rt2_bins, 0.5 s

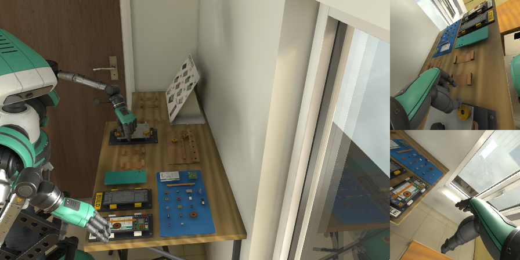R 323 -435 1028, 0 0 -100, 100 0 0, 96, tips 15 -12 123, 21 106 124, 4 106 125, -13 107 122, -28 104 102. L 401 301 910, 1 0 -100, -58 82 0, 19, tips 12 -24 124, 15 -72 125, 7 -43 74, -10 -40 66, -21 -39 60. Base. Camera 507 -1189 1761, 13 87 -48, 99 -13 3

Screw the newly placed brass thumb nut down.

0 128 128 128 128 128 128 0 128 128 128 128 128 128 128 128 128 128 128 128 128 128 128 113 149 128 128 128 128 204 129 130 128 128 128 128 128 128 128 128 128 128 128 128 128 128 128 128
